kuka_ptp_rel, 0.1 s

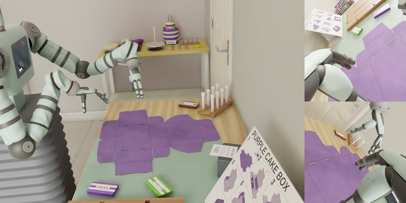R joints 14 14 -47 135 24 -108 68, 339 -15 976, 23 8 -97, 91 33 24, 81, tips 13 -10 103, 18 89 104, 3 90 105. L joints 45 14 -13 81 89 -110 -6, 518 67 986, 0 0 -100, -26 97 0, 81, tips 13 10 103, 18 -89 104, 3 -90 105. Torso joints 331. Base. Camera 552 -1316 1533, 2 92 -40, 100 -6 -8

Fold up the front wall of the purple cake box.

R: PTP_REL {A1 -0.02, A2 -0.10, A3 -0.12, A4 0.03, A5 -0.12, A6 -0.12, A7 0.04}
L: PTP_REL {A1 -0.12, A2 0.08, A3 0.01, A4 0.28, A5 0.10, A6 -0.09, A7 0.12}
